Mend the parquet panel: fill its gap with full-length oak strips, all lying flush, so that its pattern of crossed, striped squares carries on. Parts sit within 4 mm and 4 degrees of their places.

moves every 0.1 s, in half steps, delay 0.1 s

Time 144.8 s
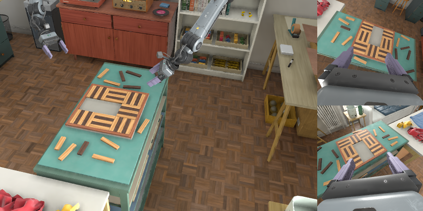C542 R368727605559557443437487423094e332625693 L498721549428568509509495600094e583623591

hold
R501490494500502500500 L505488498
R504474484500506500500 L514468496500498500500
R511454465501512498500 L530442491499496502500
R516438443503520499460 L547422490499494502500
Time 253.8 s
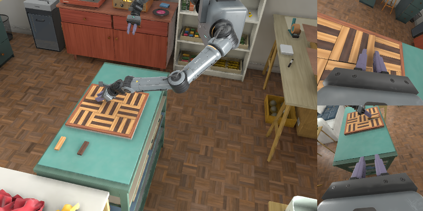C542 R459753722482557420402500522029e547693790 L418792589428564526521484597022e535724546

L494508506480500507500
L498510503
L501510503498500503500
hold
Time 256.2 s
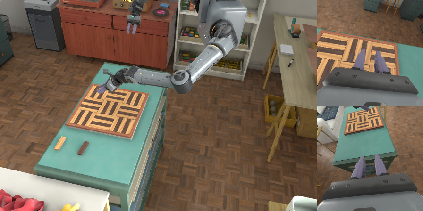C542 R459753722482557420402500522029e547693790 L423775589424563517522500598030e539718538

L539468492500500500540
L528482495500500500540
L516490495500500500529
L507496499
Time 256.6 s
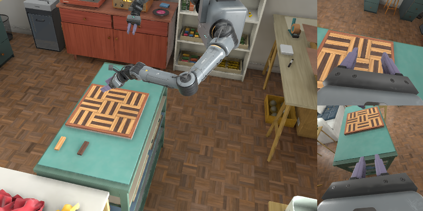C542 R459753722482557420402500522029e547693790 L431768587424563517522500598069e544714530

hold
hold
hold
hold
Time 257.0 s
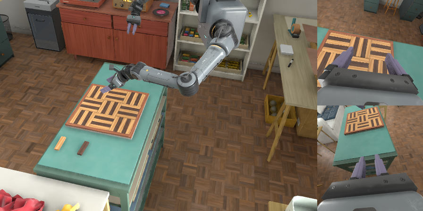C542 R459753722482557420402500522029e547693790 L431768587424563517522500598094e545714529

hold
hold
hold
hold
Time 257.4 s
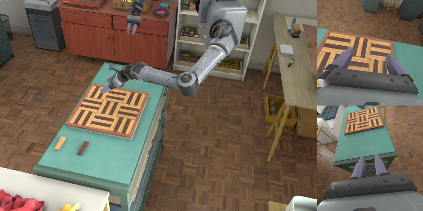C542 R459753722482557420402500522029e547693790 L431768587424563517522500598094e545714529

hold
hold
hold
hold
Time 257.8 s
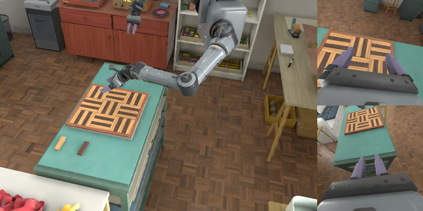C542 R459753722482557420402500522029e547693790 L431768587424563517522500598094e545714529

done
